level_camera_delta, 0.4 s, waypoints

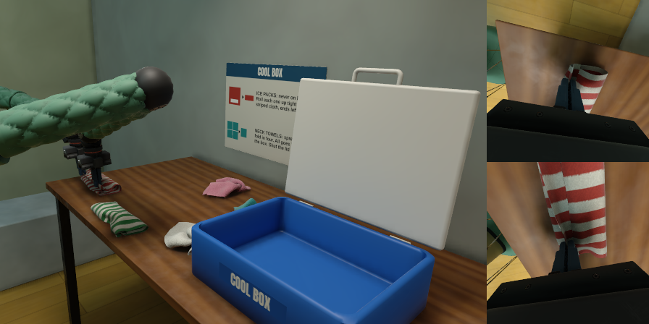R -555 485 1351, 4 100 4, 75 -6 66, 3. L -673 484 1486, 5 100 4, 75 -6 66, 3. Camera 525, 1 27 96, 100 -3 0

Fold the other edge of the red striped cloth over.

R506491506496500504502 L506491506496500505503
